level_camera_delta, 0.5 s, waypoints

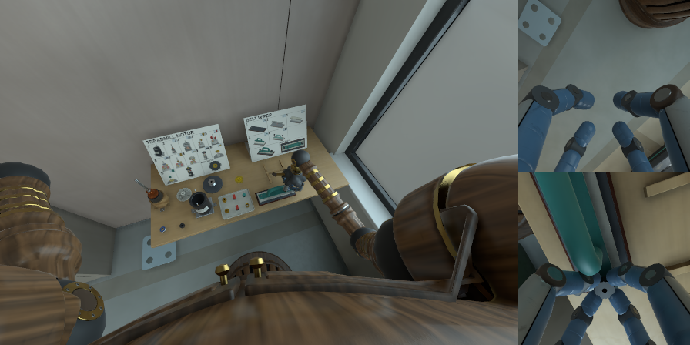R 193 924 475, 0 100 0, 70 0 71, 19, tips 0 -19 178, 20 -2 178, 3 20 178, -19 2 178. L -575 625 -217, 0 100 0, 98 0 18, 40, tips 0 30 179, 30 0 179, 0 -29 179, -30 0 179. Base. Head -10 58. Camera 1799, 0 85 53, 100 0 0

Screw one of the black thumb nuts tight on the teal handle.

R500503501500501500487t500502499i496501498m499496498r504499498 L500500500500500500501t500500500i500500500m500500500r500500500
